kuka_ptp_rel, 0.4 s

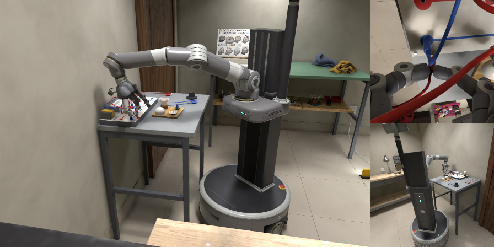R joints -4 62 -60 58 3 124 56, 643 -217 867, -26 16 -95, -79 -60 12, 4, tips 0 -16 159, 30 95 176, 0 11 160, -30 95 176. Torso joints 607. Base. Camera 1254 1045 1396, -54 -74 -39, -80 59 -1

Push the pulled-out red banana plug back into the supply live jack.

PTP_REL {A1 1.15, A2 -2.22, A3 0.68, A4 -2.79, A5 -4.80, A6 4.92, A7 -1.19}
GRIP(0.0)
SET_thumb({thumb_x 0.0, thumb_y 1.2, thumb_z -0.9})
SET_middle({middle_x 0.0, middle_y -1.0, middle_z -1.0})
